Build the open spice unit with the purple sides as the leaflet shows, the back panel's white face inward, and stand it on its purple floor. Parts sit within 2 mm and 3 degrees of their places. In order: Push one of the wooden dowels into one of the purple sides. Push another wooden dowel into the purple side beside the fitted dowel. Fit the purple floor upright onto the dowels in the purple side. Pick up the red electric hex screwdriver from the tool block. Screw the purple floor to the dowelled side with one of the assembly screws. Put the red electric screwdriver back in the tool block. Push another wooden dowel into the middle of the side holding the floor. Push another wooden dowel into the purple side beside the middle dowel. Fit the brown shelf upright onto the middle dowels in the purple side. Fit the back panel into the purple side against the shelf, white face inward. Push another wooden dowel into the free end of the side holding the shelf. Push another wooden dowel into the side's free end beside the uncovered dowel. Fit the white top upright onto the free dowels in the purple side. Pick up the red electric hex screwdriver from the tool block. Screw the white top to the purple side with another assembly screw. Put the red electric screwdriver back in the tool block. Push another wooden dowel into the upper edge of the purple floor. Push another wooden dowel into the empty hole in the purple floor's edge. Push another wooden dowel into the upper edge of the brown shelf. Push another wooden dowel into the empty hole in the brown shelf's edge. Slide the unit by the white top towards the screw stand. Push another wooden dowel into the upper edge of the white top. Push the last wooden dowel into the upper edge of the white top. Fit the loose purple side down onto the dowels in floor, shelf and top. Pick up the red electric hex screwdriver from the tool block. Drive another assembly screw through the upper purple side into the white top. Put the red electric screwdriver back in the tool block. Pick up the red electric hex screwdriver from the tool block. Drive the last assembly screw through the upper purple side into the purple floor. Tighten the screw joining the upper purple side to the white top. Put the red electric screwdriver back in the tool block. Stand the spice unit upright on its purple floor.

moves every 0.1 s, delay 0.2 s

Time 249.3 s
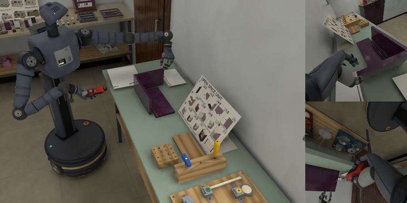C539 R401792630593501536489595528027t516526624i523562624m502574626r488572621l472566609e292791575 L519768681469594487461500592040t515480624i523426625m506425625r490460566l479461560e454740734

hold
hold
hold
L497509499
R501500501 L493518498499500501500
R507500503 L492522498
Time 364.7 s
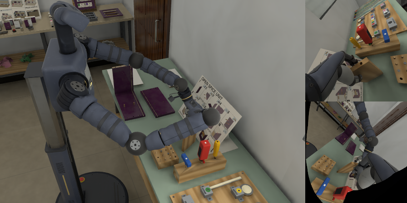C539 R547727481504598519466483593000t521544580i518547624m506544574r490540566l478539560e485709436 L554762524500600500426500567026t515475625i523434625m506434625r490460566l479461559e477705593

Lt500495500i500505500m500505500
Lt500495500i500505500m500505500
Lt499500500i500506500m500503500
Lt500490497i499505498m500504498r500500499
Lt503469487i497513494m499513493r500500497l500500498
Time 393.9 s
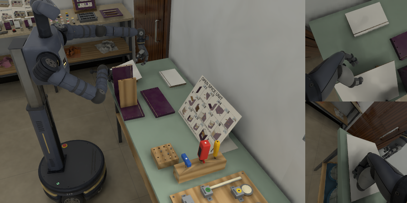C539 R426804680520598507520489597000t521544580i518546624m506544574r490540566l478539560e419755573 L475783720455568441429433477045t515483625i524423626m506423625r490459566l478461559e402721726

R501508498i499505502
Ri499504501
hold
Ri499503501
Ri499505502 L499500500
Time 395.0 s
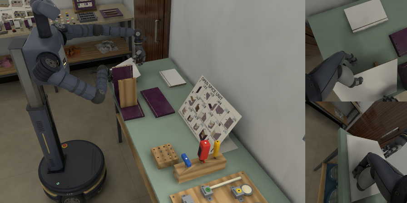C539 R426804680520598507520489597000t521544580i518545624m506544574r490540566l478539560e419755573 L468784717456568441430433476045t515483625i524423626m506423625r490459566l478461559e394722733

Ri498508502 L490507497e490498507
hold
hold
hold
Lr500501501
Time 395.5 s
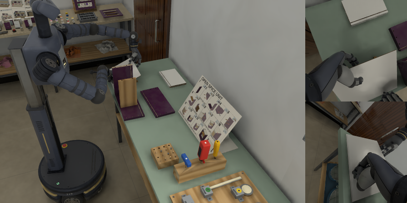C539 R426804680520598507520489597000t521544580i518545623m506544574r490540566l478539560e419755573 L461787715456567441430433476045t515483625i524423626m506423625r490459566l478461559e387723737

Ri498509503 Lt500494500i500505500m500505500
hold
Li500506500
Ri498511503 Lt500495500i500506500m500505500
Ri498512503 Lt500496500i500506500
Lt500496500i500506500m500504500
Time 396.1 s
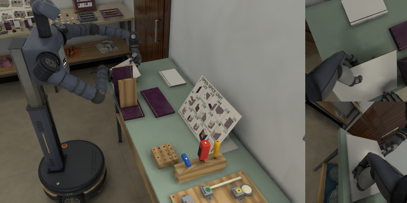C539 R426804680520598507519489597000t521544580i518545624m506544574r490540566l478539560e419755573 L461787715455567441430433476034t515477625i524429626m506428625r490460566l478461559e387723737

Lt500495500i500506500m500505500
Lt500495500i500506500
Ri498512503 Lt500495500i500506500m500505500
Ri498513503 Lt500495500i500506500m500505500
Lt500495500i500506500m500505500
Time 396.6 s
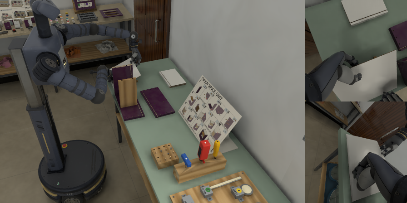C539 R426804680520598507519489597000t521544580i518545624m506544574r490540566l478539560e419755573 L461787715455567441430433476019t515470625i524438626m506435625r490460566l478461559e387723737

Lt500495500i500501499m500505500
Ri497514504 Lt500495500m500505500
Lt500495500m500505500r500499500
Lt500495500m500505500
Ri497515504 Lt500495500m500505500
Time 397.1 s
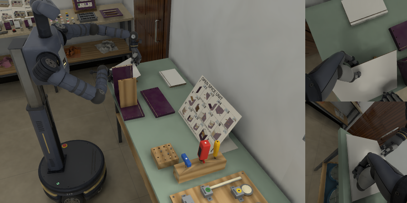C539 R425804680520598507519489597000t521544580i518546624m506544574r490540566l478539560e419755573 L461787715455567441430433476007t515463625i524441625m506443625r490460566l478461559e387723737

Lt500495498i499503499m500502498
Ri497516504 Lt503477489i497512496m499511494r500500498l500500498
Ri498513503 Lt506461475i496521491m498519487r500500497
Lt507456468i496524488m498523484l501500497
Ri497514504 Lr500500497
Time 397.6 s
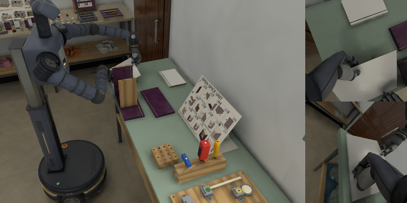C539 R425804680520598507519489597000t521544580i517547624m506544574r490540566l478539560e419755573 L461787715455567441430433476000t516457624i523442625m506446625r490459564l478461558e387723737

Ri497515504 Lt506458470i495524488m498523485l501499498
Li496525487m498524484r500500497l501499498
Ri498513504 Ll500500498
Ri497514504 Lr500500497l500500498
Ri498513504 Lt505464477i496522490m498521487l500500498
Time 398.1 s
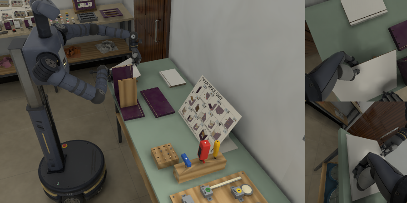C539 R425804680520598507519489597000t521544580i517548624m506544574r490540566l478539560e419755573 L461787715455567441430433477000t516455623i523443625m506446625r490459561l479460555e387723737

Ri498513503 Lt503470483i496518492m499517490r500499497l500499498
Ri498512503 L503502502i497518492l500499498
Ri498513503 L503503503t503469482i498519491m499518489
Lt504467480i498520490m500520488r499499499l500499499
Lt503470483i498518492m500518490r499499499
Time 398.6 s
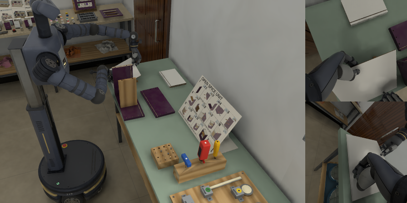C539 R425804680520598507519489597000t521544580i517548624m506544574r490540566l478539560e419755573 L462788715455567441430433477000t516456623i522442625m505446625r490458557l478459552e387723737

Ri498509503
Ri498507503 Lt502465479i494519491m499519488r500499499
R499497498i499506502 Lt503462475i494521489m498521486
R494481496i499505502 Lt501468482i494518492m498517489
R484468495i500499500 L498494499
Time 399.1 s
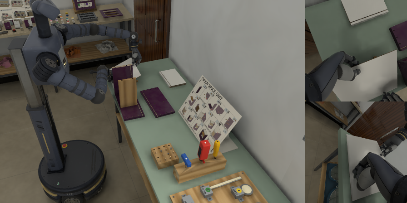C539 R426804680520598507519489597000t521544580i517548624m506544574r490540566l478539560e419755573 L462788716455567441430433476000t517456623i526443625m506446625r490457556l478458551e388723737

R473465491i501496499e506494497 L491483497t501470484m498517490
R466466489i501495498 L487476496
R465467489 L485476496
R467467490i500498500 L486478495t502467480i499519491m498519488
R469467490i500497499 L486480495t503462476i499521489m499522486
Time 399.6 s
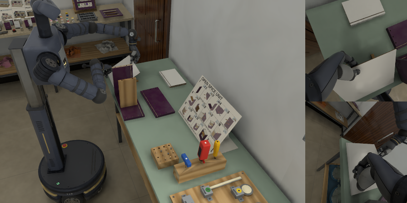C539 R413788675520598507520489597000t521544580i517549624m506544574r490540566l478539560e421753571 L458781715456567441430433476000t516456623i520444625m506446625r490457556l478458551e384721740

R478477493 L484481495500500500500t505458471i499524487m498524484
R490490497i500499500 L482481494500500499500
Ri500502501 L481481494501500495500t504458470i497522488
L480482494503500490500i496520489
L478483493504500487500
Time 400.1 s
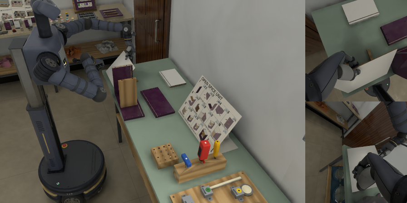C539 R402776672520598507520489597000t521544580i517547624m506544574r490540566l478539560e421753574 L450770712457569441429434476000t517457624i523445624m506446625r490457556l478458551e374716745

L477484493504500486500
L476485492504500486500
L476487492504500487500
L476489492504500487500
L475490492504500486500
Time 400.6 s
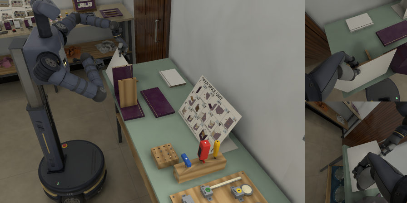C539 R402776672520598506520490597000t521544580i518547624m506544574r490540566l478539560e421753574 L438762708476582448415456471000t517457623i523445624m506446625r490457556l478458551e354708751

L481486493503501489500
L491480496502501493500t502458470
L499476499502500493500t502458471i496520490
L500475500503500490500t500464477i497516492m498520487l500500499
L499476499504500487500
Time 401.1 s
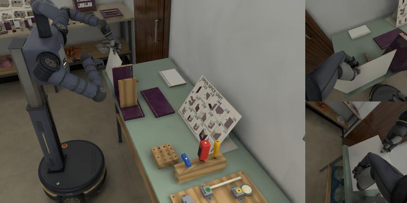C539 R402776672520598506520490597000t521544580i518547624m506544574r490540566l478539560e421753574 L430754705493588453408476469000t516457623i523445624m506446625r490457556l478458551e337698752

L497477499505500484500t501460473i496519490m498522485
L497484499504500487500t503457470i494518491m498523485
Li494516492l500500501
Li494518491
Li495519490
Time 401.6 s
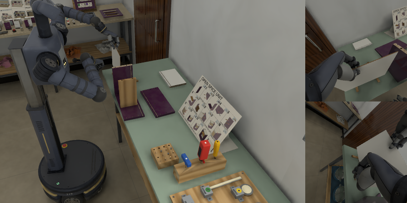C539 R402776672520598506520490597000t521544580i518547624m506544574r490540566l478539560e421753574 L430744705513591461405500468000t515457623i524446624m506447624r490457555l478458550e327692750

Li494518491l501500500
hold
Li495520490
Li497522489
hold
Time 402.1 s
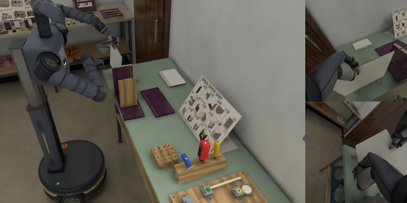C539 R403776672520598506520490597000t521544580i518547624m506544574r490540566l478539560e421753574 L430744705513591460405500468000t515457623i522445624m506447624r490457556l478458551e327692749

Li495520490
hold
hold
hold
hold
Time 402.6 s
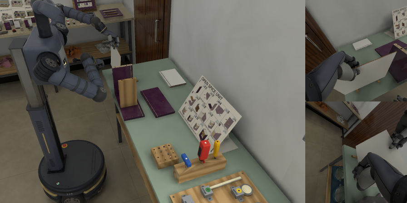C539 R403776672520598506520490597000t521544580i518547624m506544574r490540566l478539560e421753574 L430744705513591460405500468000t515457623i524445624m506447624r490457556l478458551e327692749

L499498499
L498497498
hold
hold
hold
hold
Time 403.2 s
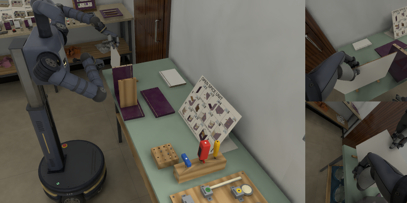C539 R402776672520598506520490597000t521544580i518547624m506544574r490540566l478539560e421753574 L430744705513591460405500468000t515457623i525445624m506447624r490457556l478458551e327692749

L501499501
L505497504
L513492509
L521486515500501500500
L528479520500502500500
L533472522500502500500
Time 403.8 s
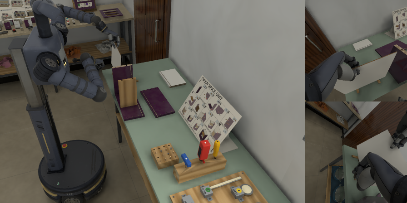C539 R402776672520598506520490597000t521544580i518547624m506544574r490540566l478539560e421753574 L432742707513591460405500468000t515457623i525445624m506447624r490457556l478458551e329693750

L535465520500504500500
L534458517500506500500
L531454512500509499500
L525452506500512499500
L518453500500514500500
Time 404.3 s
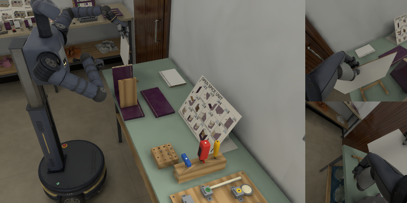C539 R402776672520598506520490597000t521544580i518547624m506544574r490540566l478539560e421753574 L449726718510591459403499475000t515457623i525445624m506447624r490457556l478458551e345700752

L512458496500514500500
L507466495500513500500
L503475495500511500500
L501485496500507500500i494520489
L500494498
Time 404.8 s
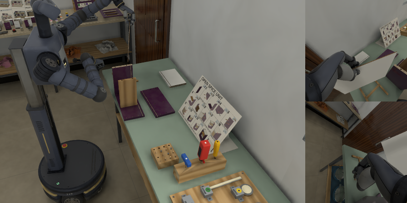C539 R403776672520598506520490597000t521544580i518547624m506544574r490540566l478539560e421753574 L458704718500591458400499499000t515457623i525445624m506447624r490457556l478458551e367703749

hold
hold
R502510487501507498500 L520503493500499499500
R505520474502515495500 L541508485500498499500
R509524467502518494500e489516475 L549512476501497500500
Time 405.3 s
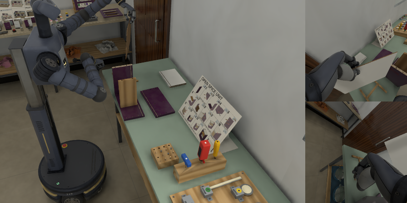C539 R402776672520598506520490597000t521544580i518547624m506544574r490540566l478539560e421753574 L458700717497591458400499505000t515457623i525446624m506447624r490457556l478458551e370702748

R513522465502518493500 L545513470501497499500
R514521464502518492500 L534516464500496498500
R514521463502517492500 L522519459500495498500
R514520460503517491500e488509467 L514521455501495498500
R514518457503516490500e488507465 L511521451501495498500
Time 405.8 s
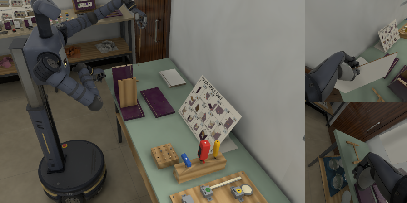C539 R408786657530595503544483588000t521544580i518547624m506544574r490540566l478539560e415761560 L479705707500591458400501501000t515457623i525446624m506446624r490457556l478458551e388704740

R514516453503515489500e487505464 L510522450500494499500
R513514451504515488500e486503462 L510521451500494499500
R510511449504514487500e485500461 L510521452500495498500
R508509448504513487500e484497460 L509521452500495498500
R507505447505511486500e484494459 L509521452500495499500
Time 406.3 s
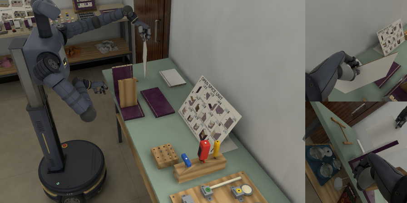C539 R417797631549587497565466568000t521544580i518547624m506544574r490540566l478539560e408764541 L488718680507591460401503490000t515457623i525446624m506446624r490457556l478458551e396709734

R505502446505509485500e485491459 L510520451501495498500
R503498445506507484500e485486459 L510521451501495498500
R500493446506505483500e485482459 L509521452500495499500
R498488448506501482500e486477459 L506521452500495499500
R497484451507498482500e487473460 L502521453500495498500t505457471i494521489
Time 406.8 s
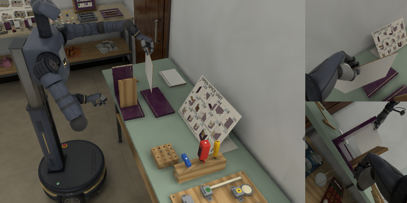C539 R421798602569572494565443551000t521544580i518547624m506544574r490540566l478539560e400760518 L494730654513591462402506481000t515457623i525446624m506446624r490457556l478458551e408714722

R501480456508495483500 L489519455500495498500
R505478464507493486500e485467464 L475516459500496499500
R505485480504494491500e487479476 L464514466501497499500
R501495494 L460512475500498499500
R500499501 L465514490500499500500
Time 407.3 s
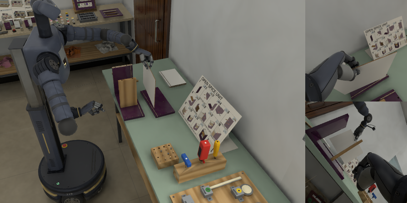C539 R423788578587549507541420544000t521544580i518547624m506544574r490540566l478539560e393745497 L491741629518591463404508473000t515457623i524445624m506447624r490457556l478458551e416721707

L475513503
R501500501 L487509506
hold
L500500500500500500500
hold
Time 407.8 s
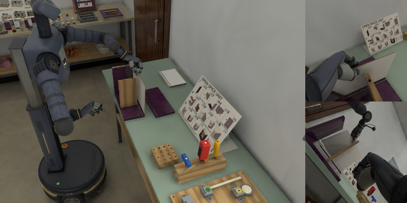C539 R423787577588546509538418544000t521544580i518547624m506544574r490540566l478539560e391743495 L476748624520591464405509471000t515457623i524445624m506447624r490457556l478458551e414727707

L500499500
hold
hold
hold
Li495522488m498522485
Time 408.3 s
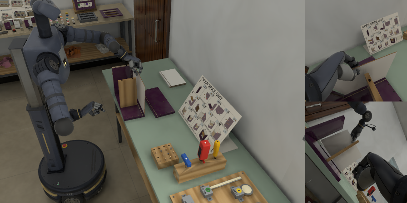C539 R423787576588546509538418543000t521544580i518547624m506544574r490540566l478539560e391743495 L476748623520591464405509471000t515457623i524445624m506447624r490457556l478458551e414727707

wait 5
L500500501
hold
hold
hold
L496499500
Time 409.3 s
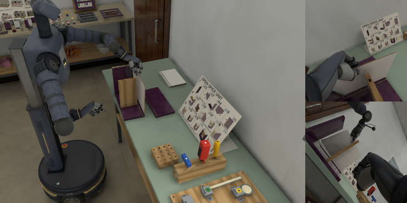C539 R423787576588546509538418543000t521544580i518547624m506544574r490540566l478539560e391743495 L476748624520591464405509471000t515457623i524445624m506447624r490457556l478458551e414727707

L492500499
L490500499500500499500
L491501500
L494502500
L498504500
L500505500
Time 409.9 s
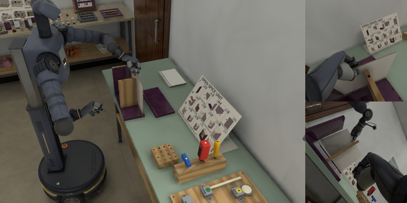C539 R423787576588546509538418543000t521544580i518547624m506544574r490540566l478539560e391743495 L472748623521591464405510471000t515457623i524445624m506447624r490457556l478458551e413728708

L500505500
L500503500
L501501501
L501500501500500499500
L501500501
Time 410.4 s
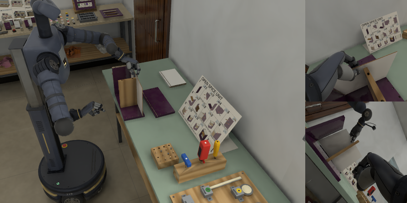C539 R423787576588546509538418543000t521544580i518547624m506544574r490540566l478539560e391743495 L472751623520591464405510471000t515457623i524445624m506447624r490457556l478458551e413729708

L501500500501500499500
L501500500501500499500
hold
L500499500500500499500
L500499501500500498500
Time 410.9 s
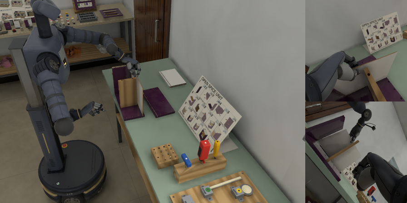C539 R423787576588546509538418543000t521544580i518547624m506544574r490540566l478539560e391743495 L473751623522591465405511471000t515457623i524445624m506447624r490457556l478458551e413729708

hold
L499500500500500499500
hold
hold
hold
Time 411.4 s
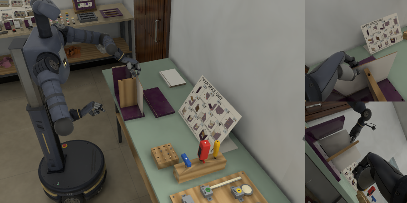C539 R423787576588546509538418544000t521544580i518547624m506544574r490540566l478539560e391743495 L473751624523591465405513471000t515457623i524445624m506447624r490457556l478458551e412729708

L499500501499500501500
L498499502498500503500
L500494501
L503489498500500501500
L503489498
L502493500
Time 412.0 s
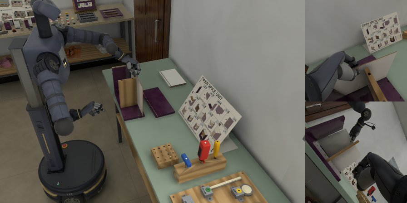C539 R423787577588546509538418544000t521544580i518547624m506544574r490540566l478539560e391743495 L472750624521591464405510471000t515457623i524445624m506447624r490457556l478458551e412729709

L501497501
hold
hold
hold
hold
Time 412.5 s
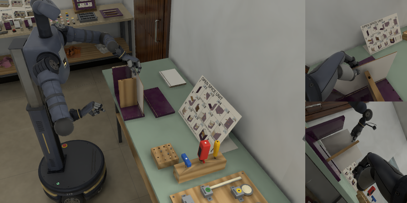C539 R423787576588546509538418543000t521544580i518547624m506544574r490540566l478539560e391743495 L474747624521591464405510471000t515457623i524445624m506447624r490457556l478458551e414728708

L496501499501499500500
L493502498501499499500
L495504498501500499500e500499500
L498505500
L500505501
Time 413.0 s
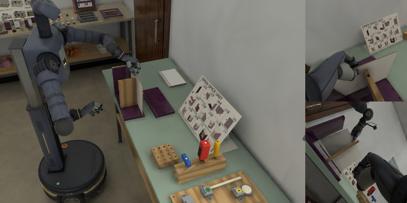C539 R423787576588546509538418543000t521544580i518547624m506544574r490540566l478539560e391743495 L472748623521591465405511470000t515457623i524445624m506447624r490457556l478458551e414728707

L500505500
L500503500
L501502500
L501500501500500499500t504458472m498522486
L501500501
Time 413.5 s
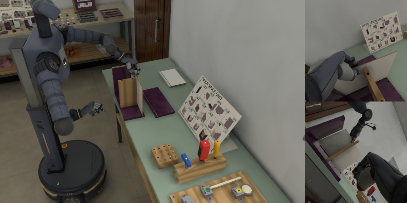C539 R423787576588546509538418544000t521544580i518547624m506544574r490540566l478539560e391743495 L472750623521591466405511471000t515457623i524445624m506447624r490457556l478458551e413729707

L501500501500500499500
L501500501501500499500
hold
L500499500500500499500
hold
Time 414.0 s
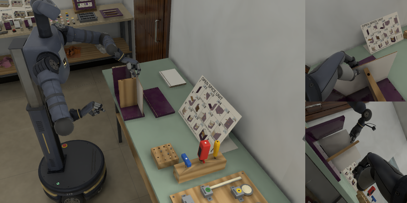C539 R423787576588546509538418543000t521544580i518547624m506544574r490540566l478539560e391743495 L473751623523591466405513471000t515457623i524445624m506447625r490457556l478458551e413729708

L499499500500500499500
hold
L500500500500500498500
L500500500
hold
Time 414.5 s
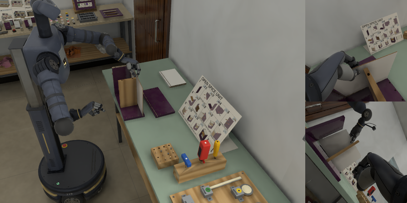C539 R423787576588546509538418543000t521544580i518547624m506544574r490540566l478539560e391743495 L473751623524591466405514471000t515457623i524445624m506447625r490457556l478458551e413729708

hold
L499500501499500501500
L499501502498500502500
L499502503498499502500
L499502503498499501500
L498502503498500500500
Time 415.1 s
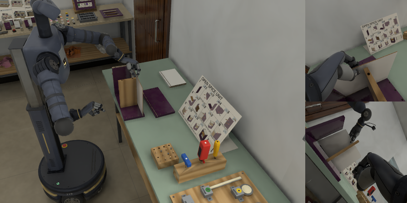C539 R423787576588546509538418543000t521544580i518547624m506544574r490540566l478539560e391743495 L472751624523591465405513471000t515457623i524445624m506447625r490457556l478458551e412730708

L498502503
L498502503499500500500
L499501503499500500500
L499500503499500500500
L499499503
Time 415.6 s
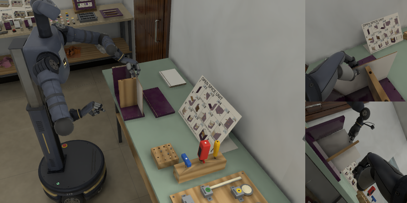C539 R423787576588546509538418543000t521544580i518547624m506544574r490540566l478539560e391743495 L472753625523590463405512470000t515457623i524445624m506447625r490457556l478458551e410731710

L499499503
L499499504
L498500504
L498500504
L499500503499500500500
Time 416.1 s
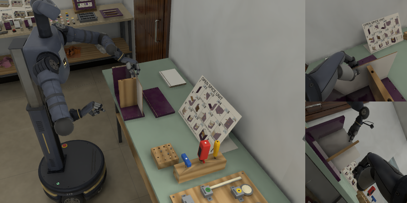C539 R423787576588546509538418543000t521544580i518547624m506544574r490540566l478539560e391743495 L471753627523590462405512470000t515457623i524445624m506447625r490457556l478458551e409731712

L499501503
hold
hold
hold
L499499500
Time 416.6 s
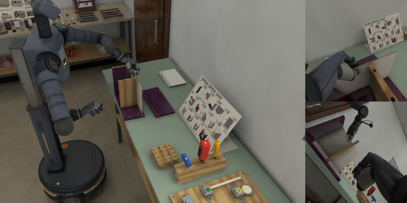C539 R423787576588546509538418543000t521544580i518547624m506544574r490540566l478539560e391743495 L471754628523589461405511470000t515457623i524445624m506447625r490457556l478458551e408731714

Lt502467481i496517491m499517490
Lt500488495i499506497m500506497
Lt500501500i500499500m500499500
L500500499t500502500i499498500m500498500
Lt500502499i500497500m500497500
L500500500t500503499i500496500m500496500
Lt500515500i500487501m500488500r500502504l500502504
